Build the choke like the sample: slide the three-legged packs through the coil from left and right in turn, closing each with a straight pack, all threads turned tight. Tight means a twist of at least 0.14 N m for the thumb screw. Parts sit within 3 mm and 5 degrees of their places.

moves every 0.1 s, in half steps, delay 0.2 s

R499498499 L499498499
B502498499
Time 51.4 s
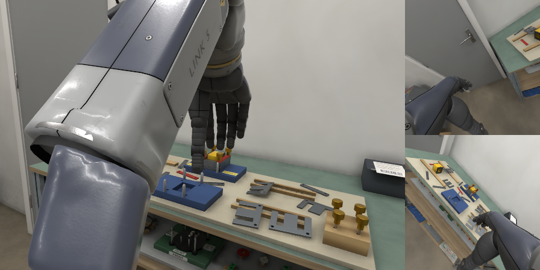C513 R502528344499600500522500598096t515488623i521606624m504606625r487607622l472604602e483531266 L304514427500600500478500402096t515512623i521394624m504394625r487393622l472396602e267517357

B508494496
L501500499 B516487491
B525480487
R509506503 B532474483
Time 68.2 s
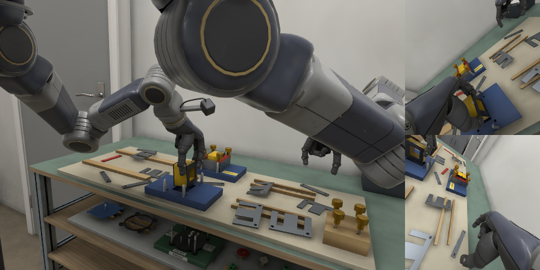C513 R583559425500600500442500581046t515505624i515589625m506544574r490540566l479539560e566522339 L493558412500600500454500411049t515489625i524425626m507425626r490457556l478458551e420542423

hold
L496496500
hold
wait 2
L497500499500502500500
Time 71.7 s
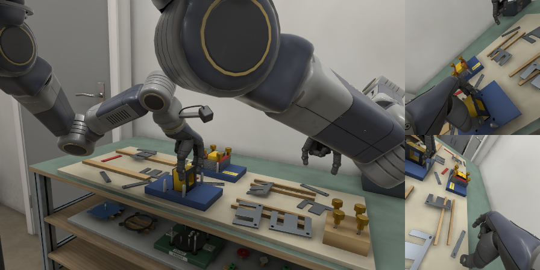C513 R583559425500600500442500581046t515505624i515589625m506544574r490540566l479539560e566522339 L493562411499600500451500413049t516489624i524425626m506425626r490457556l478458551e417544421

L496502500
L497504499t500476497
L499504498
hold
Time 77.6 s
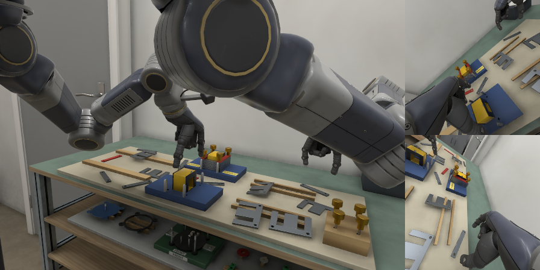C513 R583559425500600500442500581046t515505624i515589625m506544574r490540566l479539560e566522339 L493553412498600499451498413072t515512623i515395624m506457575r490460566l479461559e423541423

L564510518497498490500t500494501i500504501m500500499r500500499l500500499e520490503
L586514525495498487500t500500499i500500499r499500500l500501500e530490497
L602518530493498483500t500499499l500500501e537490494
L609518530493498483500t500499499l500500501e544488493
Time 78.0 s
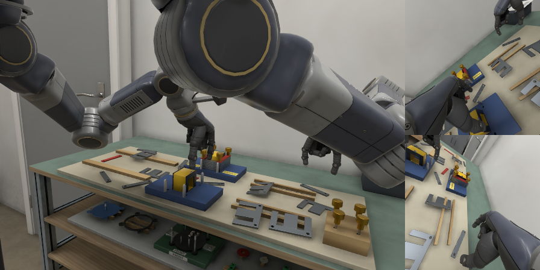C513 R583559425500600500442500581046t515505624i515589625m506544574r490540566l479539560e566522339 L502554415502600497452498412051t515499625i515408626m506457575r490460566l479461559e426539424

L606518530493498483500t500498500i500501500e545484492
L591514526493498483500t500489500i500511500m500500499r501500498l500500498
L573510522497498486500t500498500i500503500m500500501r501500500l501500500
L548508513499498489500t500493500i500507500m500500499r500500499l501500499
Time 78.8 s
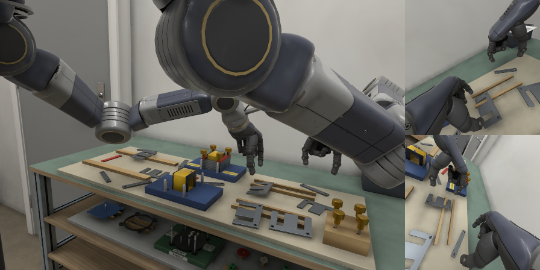C513 R583559425500600500442500581046t515505624i515589625m506544574r490540566l479539560e566522339 L539561425520597490454500411040t515491624i515416626m506457574r490460566l479461559e442534420

L497498499
hold
L503502496
L507510496
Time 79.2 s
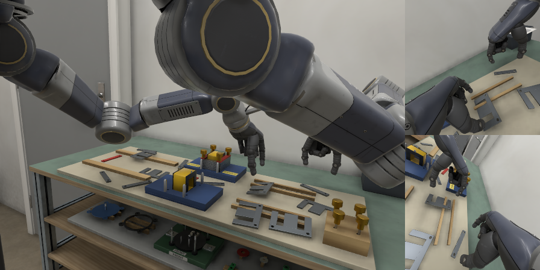C513 R583559425500600500442500581046t515505624i515589625m506544574r490540566l479539560e566522339 L540561425521597489453500411045t515494624i515412625m506457575r490460566l478461560e442534420

L514520492500502500500
L521530489
L521538489500502500500
L518540491
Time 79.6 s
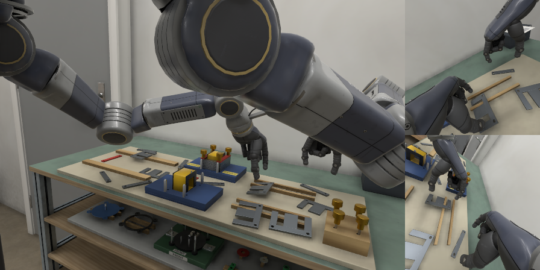C513 R583559425500600500442500581046t515505624i515589625m506544574r490540566l479539560e566522339 L543564424521597489453500412045t515494624i515412625m506457575r490460566l478461560e443534419

L510532493
L504522495e504500498
L501516497
L499512498
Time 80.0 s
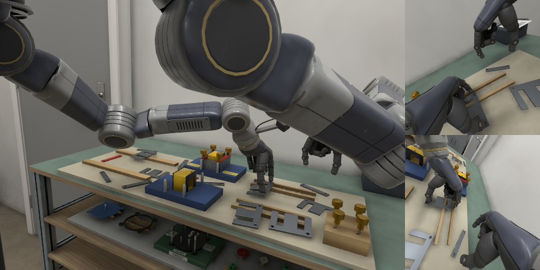C513 R583559425500600500442500581046t515505624i515589625m506544574r490540566l479539560e566522339 L547572422520597489452500412045t515494624i515412625m506457575r490460566l478461560e445536416

L498514496i500499500
L499516498
hold
hold
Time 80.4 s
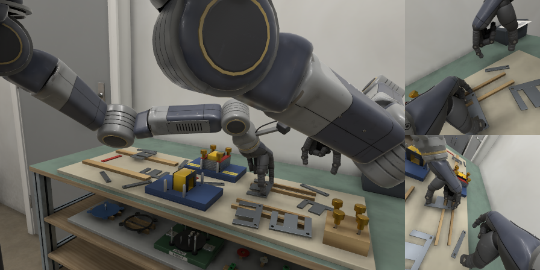C513 R583559425500600500442500581046t515505624i515589625m506544574r490540566l479539560e566522339 L547573422522597491452502412045t515495624i515412625m506457575r490460566l478461560e446536416

L496510497
L496504497i501498501
L494490501
L490476503
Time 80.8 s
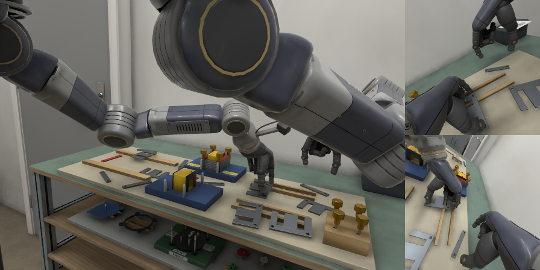C513 R583559425500600500442500581046t515505624i515589625m506544574r490540566l479539560e566522339 L547573422522597491452502412046t515495624i514412625m506457575r490460566l478461560e446536416

L483458507
L477452508i500501500
L476458510
L478468510
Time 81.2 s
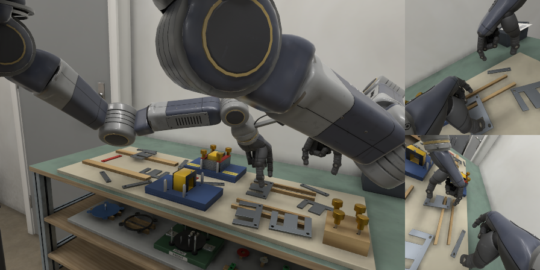C513 R583559425500600500442500581046t515505624i515589625m506544574r490540566l479539560e566522339 L545567423521597489452500412046t515495624i515411626m506457575r490460566l478461560e445535417

L483480507
L488488504
L494494501
hold
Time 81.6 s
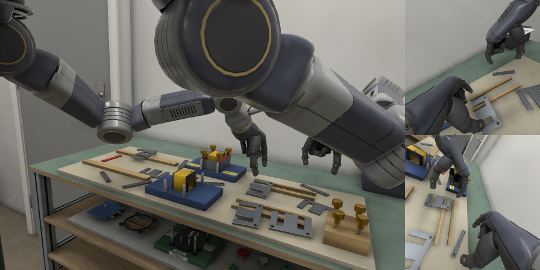C513 R583559425500600500442500581046t515505624i515589625m506544574r490540566l479539560e566522339 L541561425521597489452500412046t515495624i515412626m506457575r490460566l478461560e443534420

hold
L505500493
L514504488e517490498
L524508481500498500500e525488491
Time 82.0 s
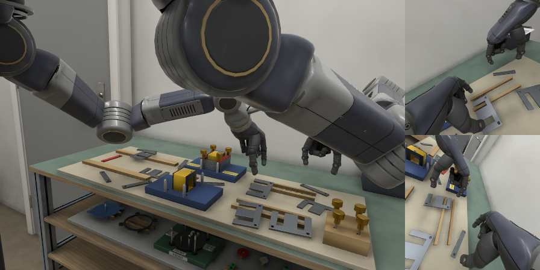C513 R583559425500600500442500581046t515505624i515589625m506544574r490540566l479539560e566522339 L541561425520597489452500412046t515495624i515412626m506457575r490460566l478461560e442534420

L530510475500496500500e530490484
L521512480
L507516492
L503528496
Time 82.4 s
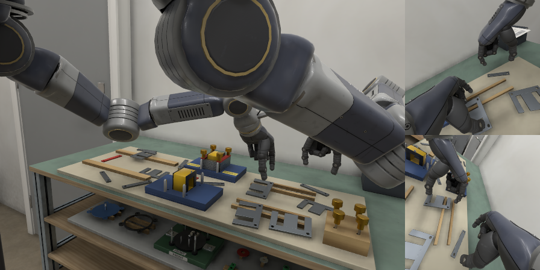C513 R583559425500600500442500581046t515505624i515589625m506544574r490540566l479539560e566522339 L547563420520597489454500411046t515495624i515412626m506457575r490460566l478461560e447532418

L504540495
L504536495
L504526495
L503518496
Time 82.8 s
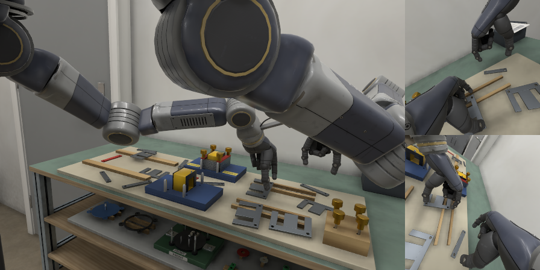C513 R583559425500600500442500581046t515505624i515589625m506544574r490540566l479539560e566522339 L549570420520597489454500411046t515495624i515412626m506457575r490460566l478461560e448534416

L499510498
L497504499
L497504499
Lt500499500i500499500
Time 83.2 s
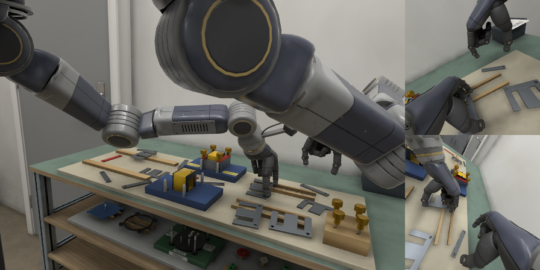C513 R583559425500600500442500581046t515505624i515589625m506544574r490540566l479539560e566522339 L549574419520597489454500411046t515495624i515412626m506457575r490460566l478461560e449535414

Lt500493500i500505500m500500498r500500499l501500499
Lt500488500i500510500m500500497r500500497l501500497
Lt500485500i500512500m500500497
Lt501483499i501512499m500500497r500500497l501500497
Lt501480497i502518497m500500497r500500497l501500497
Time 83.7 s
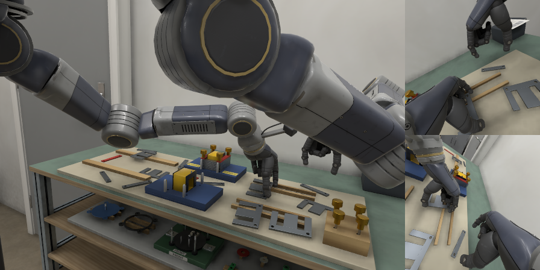C513 R583559425500600500442500581046t515505624i515589625m506544574r490540566l479539560e566522339 L549574419520597489454500411042t515493624i515416626m506456573r490460565l479461559e449535414

Lt501480496i502519496m500500497r500500497
Lt500483496i501517496m500500497r500500497l500500498
Lt500489497i501517495m500500497r500500497l500500498
L496498493t500493498i501517495m500500497l500499498
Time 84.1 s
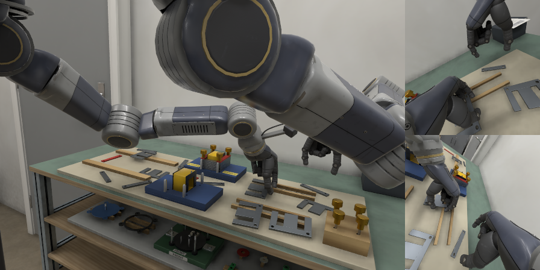C513 R583559425500600500442500581046t515505624i515589625m506544574r490540566l479539560e566522339 L550574420520597489454500411010t517468622i516431625m506456569r491460561l480461555e449535414

Lt500499501i501511498m500500497r499499498
Lm500499498l500499499
L497498499500500500500t499501501i501510498r500498499l500499499
Lt500498499i502511496r500498499
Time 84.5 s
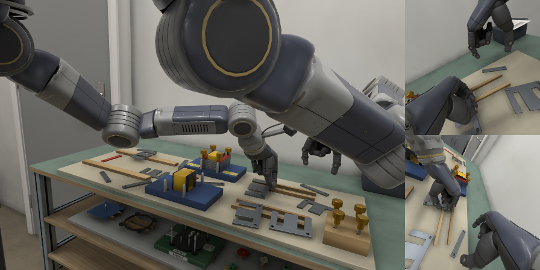C513 R583559425500600500442500581046t515505624i515589625m506544574r490540566l479539560e566522339 L550574420521597490454501411000t517457620i516437624m506456565r490460558l479460552e449535414

Lt500497499i501511496l500499500
Lt500496499i501511496m500500499r499499499l500499500
hold
L496498497500500500500m500499499r500499499l500500499
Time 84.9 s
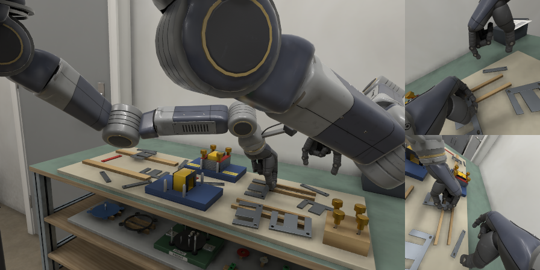C513 R583559425500600500442500581046t515505624i515589625m506544574r490540566l479539560e566522339 L550574421521597490454501411000t516457620i517440624m506456564r490458557l479459552e449535414

hold
hold
hold
hold
